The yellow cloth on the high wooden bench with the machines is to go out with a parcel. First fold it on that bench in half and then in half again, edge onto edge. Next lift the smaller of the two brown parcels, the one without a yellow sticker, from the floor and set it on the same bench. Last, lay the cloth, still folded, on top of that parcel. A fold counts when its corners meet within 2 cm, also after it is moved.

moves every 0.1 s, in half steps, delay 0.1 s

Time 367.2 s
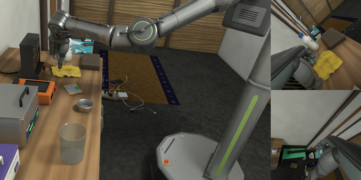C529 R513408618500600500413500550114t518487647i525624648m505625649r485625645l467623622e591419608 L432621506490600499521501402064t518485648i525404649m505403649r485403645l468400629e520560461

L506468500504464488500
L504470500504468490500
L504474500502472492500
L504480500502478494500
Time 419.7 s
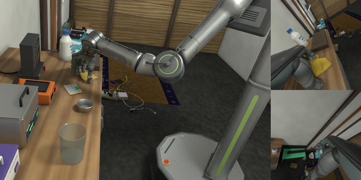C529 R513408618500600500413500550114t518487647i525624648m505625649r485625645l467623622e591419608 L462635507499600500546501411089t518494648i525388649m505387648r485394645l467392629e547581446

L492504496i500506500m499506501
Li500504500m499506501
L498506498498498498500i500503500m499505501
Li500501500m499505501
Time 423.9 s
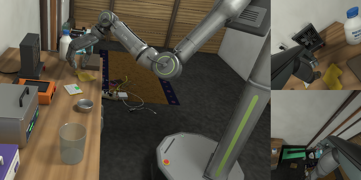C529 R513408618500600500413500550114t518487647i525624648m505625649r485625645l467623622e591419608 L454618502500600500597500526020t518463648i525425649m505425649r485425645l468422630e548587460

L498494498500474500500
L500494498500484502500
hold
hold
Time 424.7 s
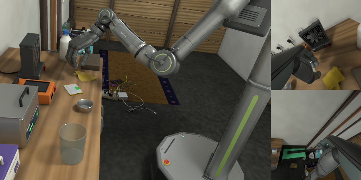C529 R513408618500600500413500550114t518487647i525624648m505625649r485625645l467623622e591419608 L453618502500600500590500543020t518463648i525425649m505425649r485425645l468422630e546586465

L545558519500476498500m500503500
L547570519500474500500i500500501m500501500
L540570517500480500500t501489497i500504499m500503499
L526560511500486500500t500499500i500502500m500501500
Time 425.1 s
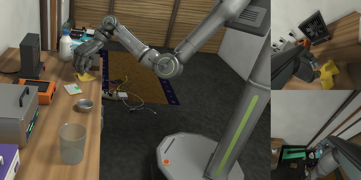C529 R513408618500600500413500550114t518487647i525624648m505625649r485625645l467623622e591419608 L460627505500600500584499555015t518460648i525427649m505428649r485428645l468425630e552591471

L514538504t500495499i500503499m500501500
Lt499505502i500499501m500499501
Lt500504501
hold
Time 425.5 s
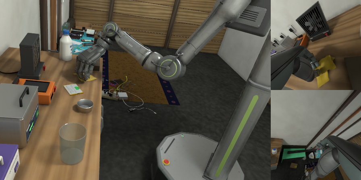C529 R513408618500600500413500550114t518487647i525624648m505625649r485625645l467623622e591419608 L462634505501600500581499558010t518457648i525429649m505429649r485428645l468425630e556594474

hold
L502498500
L502500500
L502504500
L502506500
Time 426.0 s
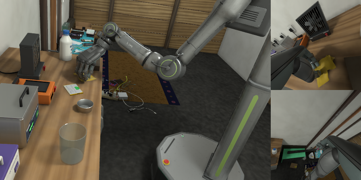C529 R513408618500600500413500550114t518487647i525624648m505625649r485625645l467623622e591419608 L462634505501600500581499558014t518460648i525428650m505429649r485428645l468425630e556594474

hold
L502502500
hold
hold
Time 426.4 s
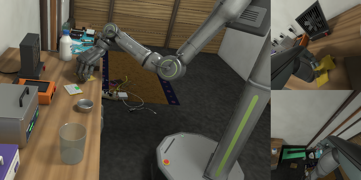C529 R513408618500600500413500550114t518487647i525624648m505625649r485625645l467623622e591419608 L462635505501600500581499558013t518460648i525429649m505429649r485428645l468425630e556594475

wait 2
L504502500
L504504500
hold
Li500500499
Lm499499500
hold
Li500499500
hold
Li500500501
Lm501498501
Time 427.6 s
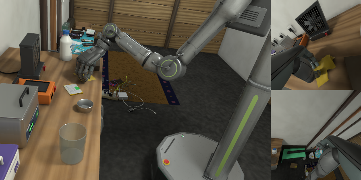C529 R513408618500600500413500550114t518487647i525624648m505625649r485625645l467623622e591419608 L462635505501600500581499558013t518460648i525429649m504429649r485428645l468425630e556594475

L506504500500510500500
L508504502500526502500
L512504502500538502500m500499501
L514504500500544500500
L514504500500544500500
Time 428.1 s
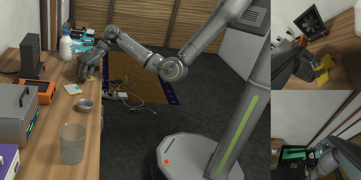C529 R513408618500600500413500550114t518487647i525624648m505625649r485625645l467623622e591419608 L462635506500600500587500548013t518460648i525429649m505428649r485428645l468425630e558595472

L514506500500544498500
L516506500500544498500
L516506500500546498500
L516506500500546500500
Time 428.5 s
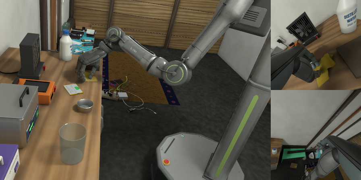C529 R513408618500600500413500550114t518487647i525624648m505625649r485625645l467623622e591419608 L464635506500600499597501525013t518460648i525429649m505428649r485428645l468425630e561595465

L514506500502546500500t499501500i501500500
L514504500502544498500
L514504500502544498500
L516506500500544498500
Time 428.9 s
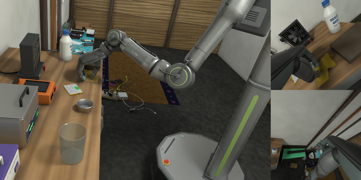C529 R513408618500600500413500550114t518487647i525624648m505625649r485625645l467623622e591419608 L466635506499600499600501498013t518460648i526429649m505428649r485428645l468425630e563594458

L516506500500546498500
L516506500500546498500i499499500m500500501
L514504500502544498500
L514506500502544498500
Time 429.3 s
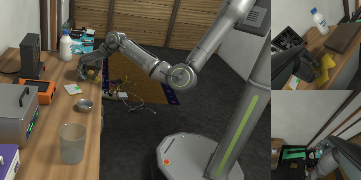C529 R513408618500600500413500550114t518487647i525624648m505625649r485625645l467623622e591419608 L467635506499600499596500472014t517460648i525429649m505428649r485428645l468425630e563592451

L514504498500544498500
L514504498500546498500
L514506498500546500500t500501501m499498500
L514506498500544500500
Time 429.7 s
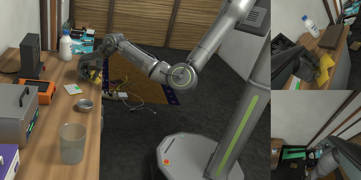C529 R513408618500600500413500550114t518487647i525624648m505625649r485625645l467623622e591419608 L469635506499600499586500449013t517460648i525428649m505430649r485428645l468425630e562590446

L516506500500544498500t501501501i501500501
L514504498500544498500
L514504498500544498500
L514506498500546498500m501499501
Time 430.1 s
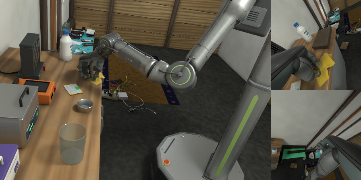C529 R513408618500600500413500550114t518487647i525624648m505625649r485625645l467623622e591419608 L471635507499600500570500428013t518459648i525429650m504428649r485428645l468425630e559587442

L514506498500546498500t500502500i500500499m501500500
L514506500500546498500
L516504500500544498500
L514504500500544500500t501503500i500499500
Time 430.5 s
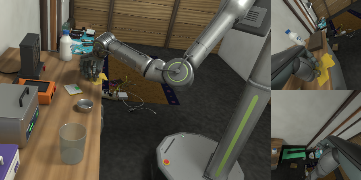C529 R513408618500600500413500550114t518487647i525624648m505625649r485625645l467623622e591419608 L472635507499600500548500412012t518459648i525429649m505428649r485428645l468425630e555585441

L514504498500544500500t501504501
L514504498500544498500i500499501m500500501
L514504498500544498500
L512504498500534498500i500499501
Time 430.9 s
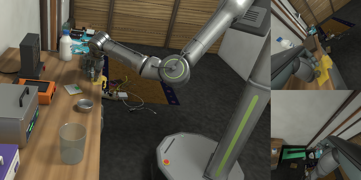C529 R513408618500600500413500550114t518487647i525624648m505625649r485625645l467623622e591419608 L474635507499600500524500403013t518459648i525429649m505429649r485428645l468425630e552583442

hold
L506504498500510500500
Li500498500m500498500
hold
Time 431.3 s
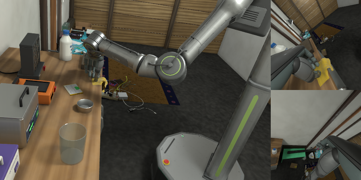C529 R513408618500600500413500550114t518487647i525624648m505625649r485625645l467623622e591419608 L475635507499600500510500400013t518460648i525429649m505429649r485428645l468425630e549581444

hold
Lm499499501
hold
hold
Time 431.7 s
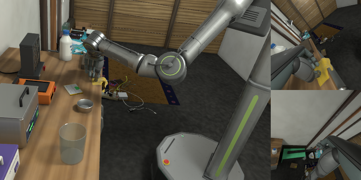C529 R513408618500600500413500550114t518487647i525624648m505625649r485625645l467623622e591419608 L475635507499600500509500400014t518460648i525428649m505428649r485428645l468425630e549581444

hold
L506504500i500499501
L512504500500498498500
L520504501m501499500
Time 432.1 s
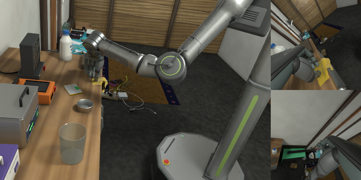C529 R513408618500600500413500550114t518487647i525624648m505625649r485625645l467623622e591419608 L475635507499600500509500400014t518460648i525428649m504429649r485428645l468425630e549581444

L526504501
L526506501498500498500
L520506499t501501500
hold
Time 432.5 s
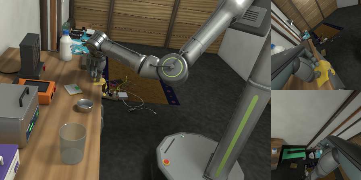C529 R513408618500600500413500550114t518487647i525624648m505625649r485625645l467623622e591419608 L478635507500600500509500400015t518461648i525429650m505428649r485428645l468425630e551582443

Lm500499501
Li501499500
Lt500500499
Lt500499500
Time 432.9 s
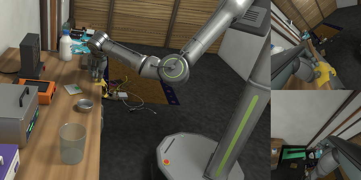C529 R513408618500600500413500550114t518487647i525624648m505625649r485625645l467623622e591419608 L479635507500600500509500400015t518462648i525429649m505428649r485428645l468425630e551582443

Lt500499500
Li500498500
Lt500499500m499499501
hold
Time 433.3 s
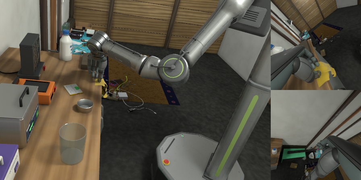C529 R513408618500600500413500550114t518487647i525624648m505625649r485625645l467623622e591419608 L479635507500600500509500400014t518461648i525429649m505428649r485428645l468425630e551582442

L504504500
Lt500499500
hold
Li500500501
Lm500499501
L502504500500496500500
L502504502500484500500i499499500
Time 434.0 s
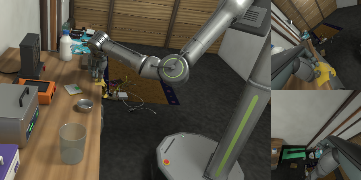C529 R513408618500600500413500550114t518487647i525624648m505625649r485625645l467623622e591419608 L479635507500600500509500400013t518460648i525429649m504429649r485428645l468425630e551583443

L502504504500470500500
L502504506498462500500m501498501
L502504508498458500500
L500504508500458500500t500501500
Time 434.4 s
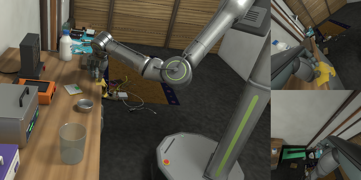C529 R513408618500600500413500550114t518487647i525624648m505625649r485625645l467623622e591419608 L479635508501600500525500403012t518460648i524429649m505430649r485428645l468425630e554584442

L500504508500458500500i501498501m500497501
L500504508500458500500
L500504510500458500500i501497501m499497501
L500504510500458502500m499497501
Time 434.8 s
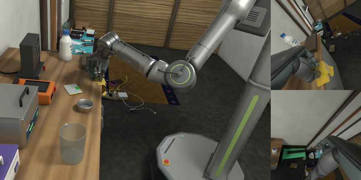C529 R513408618500600500413500550114t518487647i525624648m505625649r485625645l467623622e591419608 L479635509501600500548500412013t517461648i525430649m505429649r485428645l468425630e559586441

L500504508500462502500t501499500
L502506506498474500500
Li500496501
hold
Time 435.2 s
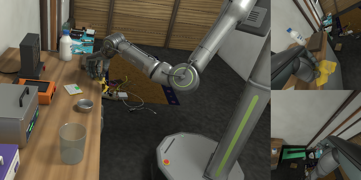C529 R513408618500600500413500550114t518487647i525624648m505625649r485625645l467623622e591419608 L478635511501600500564500423013t517460648i525430649m505428649r485428645l468425630e563589443

L502504500500498500500
Lm500497502
Lt501500500i500495501
hold
hold
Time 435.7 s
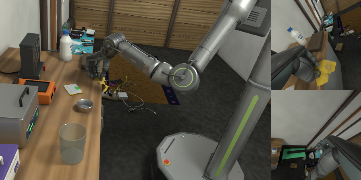C529 R513409618500600500413500550114t518487647i525624648m505625649r485625645l467623622e591419608 L478635511500600500565500424014t518460648i525428649m505428649r485428645l468425630e563590443

hold
hold
hold
hold
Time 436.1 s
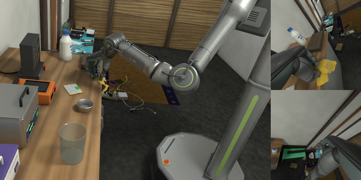C529 R513408618500600500413500550114t518487647i525624648m505625649r485625645l467623622e591419608 L478635511500600500565500424014t518460648i525428649m505428649r485428645l468425630e563590443

L498506500500502500500i500498501
L484504500500508500500
L468504497498514500500
L456504497498516500500t499500500
L452504497498518500500
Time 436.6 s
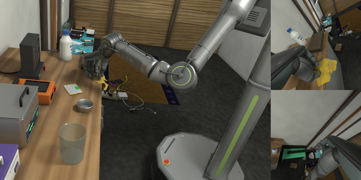C529 R513408618500600500413500550114t518487647i525624648m505625649r485625645l467623622e591419608 L475635511500600500561500421014t519460648i525428649m505428649r485428645l468425630e560589444

L452504497500518500500
L452504497500518500500
L452504495500518500500
L452504495498518500500
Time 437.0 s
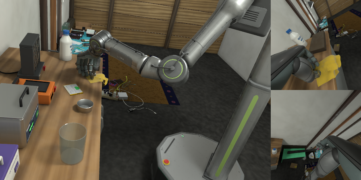C529 R513408618500600500413500550114t518487647i525624648m505625649r485625645l467623622e591419608 L467635511500600501552500415014t518460648i525428649m505428649r485428645l468425630e552585446

L452502495498518500500
L452504497498518500500i501498500m500498501
L452504497500518500500
L452504497500518500500
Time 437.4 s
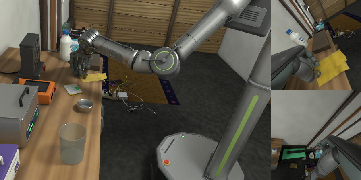C529 R513408618500600500413500550114t518487647i525624648m505625649r485625645l467623622e591419608 L458635510500600500542500409014t518460648i525428649m505428649r485428645l468425630e544580450

L452502497500518502500i500499501
L452502497498518502500
L452502497498518502500
L458504497498516500500
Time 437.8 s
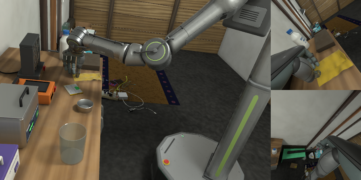C529 R513408618500600500413500550114t518487647i525624648m505625649r485625645l467623622e591419608 L450635510500600501532501405013t518460648i526429649m505428649r485428645l468425630e535575456

L472504497i499498500
hold
hold
hold
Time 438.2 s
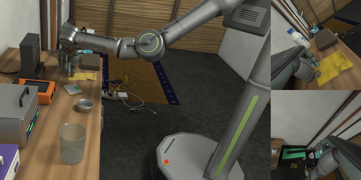C529 R513408618500600500413500550114t518487647i525624648m505625649r485625645l467623622e591419608 L445635510500600500527500404014t518460648i525428649m505428649r485428645l468425630e528569461

hold
L504494498i500499500
L504480498
L502454498i501500500
